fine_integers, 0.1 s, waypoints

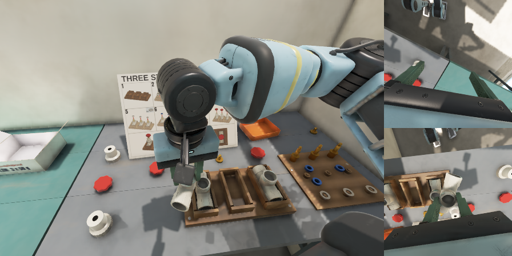R 409 -97 947, 1 0 -100, 14 99 1, 38. L 349 260 995, 0 0 -100, 0 100 0, 110. Base. Camera 218 -32 1246, 73 -29 -62, -37 -93 0
40880,-9656,94726,2180,31228,66,3819,34878,26035,99520,3,31414,-22,11000,0,0,0

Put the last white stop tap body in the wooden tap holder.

39887,-19122,94801,-2276,31237,54,44,34886,25974,99550,1,31415,-3,11000,-30,-14,1
